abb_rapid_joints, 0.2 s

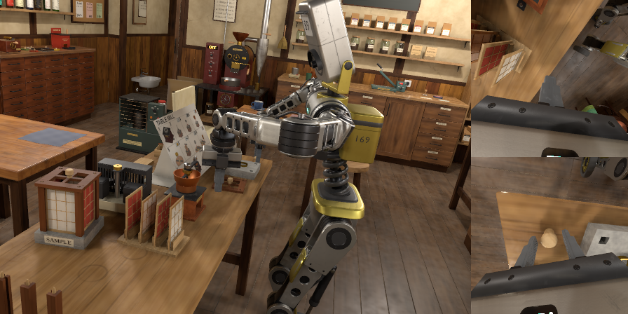R joints 50 96 -87 103 -94 54 -4, 273 -507 29, 0 0 -100, -20 98 0, 50. L joints 110 69 -113 123 -86 83 154, 359 280 192, 0 0 -100, -98 -21 0, 0. Torso joints 448. Base. Camera 234 1341 663, 7 -94 -33, -99 -12 11
T_ROB_R: MoveAbsJ [50.2,96.1,-86.7,102.7,-94.4,53.6,-3.6], vmax, fine, tool0;
T_ROB_R: g_MoveTo 49.7;
T_ROB_L: MoveAbsJ [110.1,69.4,-113.0,123.2,-86.4,82.6,154.1], vmax, fine, tool0;
T_ROB_L: g_MoveTo 0.0;
Set_torso [447.7];
Set_base [0.0,0.0,0.0];

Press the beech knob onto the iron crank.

T_ROB_R: g_MoveTo 9.7;
T_ROB_L: g_MoveTo 0.2;
Set_base [0.1,0.0,0.0];
